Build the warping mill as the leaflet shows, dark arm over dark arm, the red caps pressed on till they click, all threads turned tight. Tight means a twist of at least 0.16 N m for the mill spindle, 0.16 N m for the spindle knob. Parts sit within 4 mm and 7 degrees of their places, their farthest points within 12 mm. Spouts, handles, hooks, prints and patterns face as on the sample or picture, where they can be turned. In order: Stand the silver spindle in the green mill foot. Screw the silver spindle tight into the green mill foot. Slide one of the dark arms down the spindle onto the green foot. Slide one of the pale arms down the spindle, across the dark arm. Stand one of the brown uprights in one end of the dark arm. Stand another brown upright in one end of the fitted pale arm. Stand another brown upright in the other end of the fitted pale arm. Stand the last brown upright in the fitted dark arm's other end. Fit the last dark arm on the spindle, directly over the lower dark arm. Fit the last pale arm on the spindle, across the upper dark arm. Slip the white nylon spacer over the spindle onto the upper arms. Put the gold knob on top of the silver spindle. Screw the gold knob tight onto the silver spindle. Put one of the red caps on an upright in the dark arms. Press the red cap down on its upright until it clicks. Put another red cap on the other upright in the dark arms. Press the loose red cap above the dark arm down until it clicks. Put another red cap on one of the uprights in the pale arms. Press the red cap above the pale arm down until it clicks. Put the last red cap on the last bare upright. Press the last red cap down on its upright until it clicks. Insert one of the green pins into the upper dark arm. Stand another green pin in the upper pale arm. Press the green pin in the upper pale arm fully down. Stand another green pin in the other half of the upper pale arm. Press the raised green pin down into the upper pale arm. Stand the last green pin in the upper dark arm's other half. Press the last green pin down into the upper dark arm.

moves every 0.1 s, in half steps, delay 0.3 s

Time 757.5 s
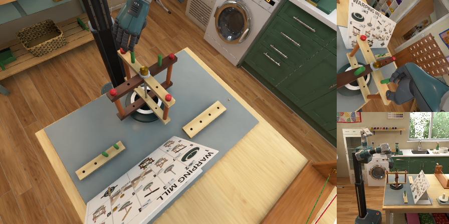C565 R481604362480598506466499406026t515526625i520564624m504569626r487569622l472571609e435522345

Ri502513503
Ri502514503
Ri502514503
hold
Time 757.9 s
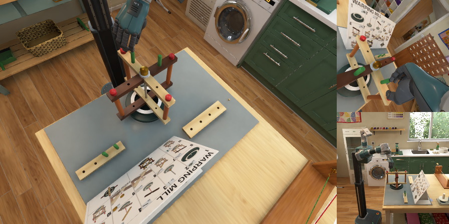C565 R480604362481598505466498406026t515526625i521564624m504569626r487569622l472571609e436522345

Ri502513503
R498522502
R498508502i502513503
R500490502
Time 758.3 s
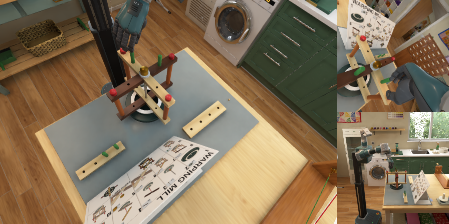C565 R480604362480598504466497406027t515526625i521567625m504569626r487569622l472571609e436522345

R500468500i502509501
R496446496504498498500i500496499
R489438486500492496500i499490498
R485446467498490496500i498490498e452464494
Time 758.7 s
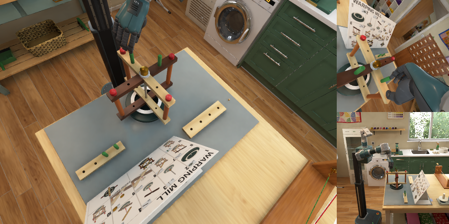C565 R480603362480598506466499406033t515526625i522578628m504569626r487569622l472571609e435521345

R480470439500490496500
R475494417500488496500
R472508403498488496500
R470514399498488496500
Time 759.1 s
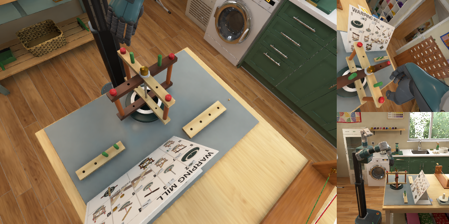C565 R479591358482598506470500405029t515526625i522571626m504569626r487569622l472571609e427514344

R470516401498488494500e427512481
R468516401496488494500
R470516401496486494500
R470522401498486494500
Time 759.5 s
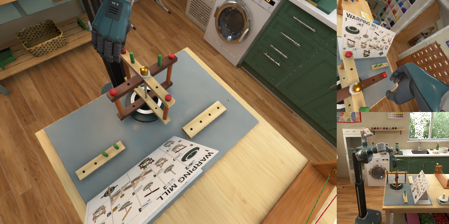C565 R473592337484599504479501402028t515526625i521569625m504569626r487569622l472571609e411516338

R472528401498486494500
R472536405498486494500e454534490
R475550411498486494500e462536491
R477560419498486494500e470542491
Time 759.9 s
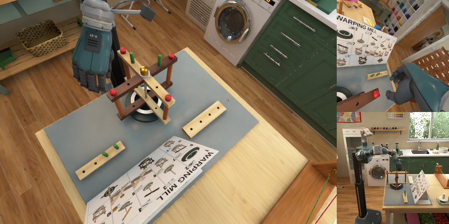C565 R466596315488599502489500401028t515526625i521569625m504569626r487569622l472571609e396520335

R479574429498486494500e478550489
R482584439498486494500e484556489
R486594450498488494500e490558490
R491602464500488494500e502564490
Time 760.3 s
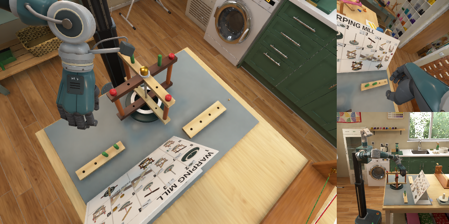C565 R460607294492600500500500400028t515526625i521569625m504569626r487569622l472571609e387528333

R495606478500488494500e504568492
R498608488500490494500e500584494
R500606496500492494500
R500594502498494494500
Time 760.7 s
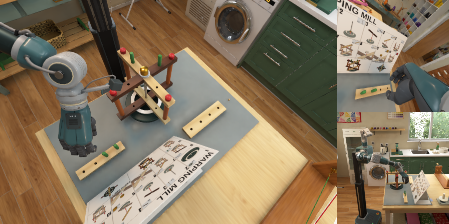C565 R457627282496600499510500400028t515526625i521569625m504569626r487569622l472571609e385540331

R504570506498496496500
R504544506500498498500
R504518504
hold
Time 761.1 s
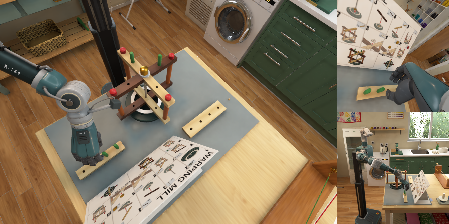C565 R456649280500600499516499401028t515526625i521569625m504569626r487569622l472571609e386555330

hold
hold
hold
hold
hold
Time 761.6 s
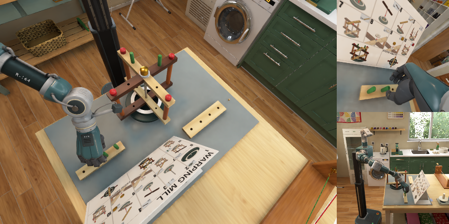C565 R456655280501600499517499401028t515526625i521569625m504569626r487569622l472571609e387560331

hold
R498512504
R498524504
R498528502e510516502
R500526502e512514502
R500522504e510514502
R500516504498498500500
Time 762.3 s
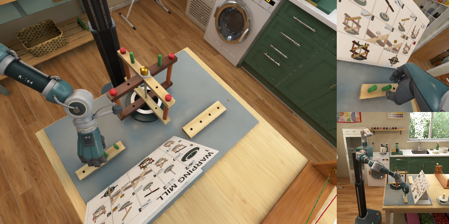C565 R456658281501600499517499402028t515526625i521569625m504569626r487569622l472571609e387561331

hold
R500502504
hold
hold
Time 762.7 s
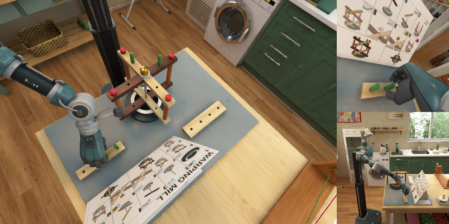C565 R456663281501600499518499402028t515526625i521569625m504569626r487569622l472571609e389564331

Rt501512500i501495501m500494501
hold
Ri501495501m500494501
Ri500495500m500493499
Ri499494500m500493499
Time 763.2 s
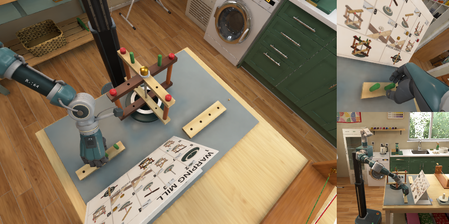C565 R456663281501600499518499402020t515531625i521566626m504566626r487569622l472571609e389564331

Ri499493499m500494499
Rt500502499m500491497
Rt499505498m500491497
Rt499507497i500496498
